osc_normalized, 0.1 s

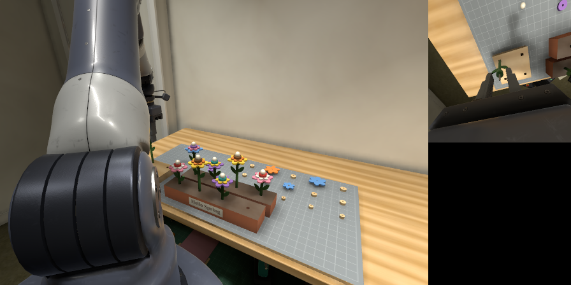R 467 378 139, -1 0 -100, -1 -100 0, 30. Base. Camera -31 -192 421, 79 47 -39, 50 -86 -1

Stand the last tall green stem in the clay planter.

[-0.001, -0.003, -0.013, 0.000, 0.000, 0.000, 0.45, 0.000, 0.000, 0.000]
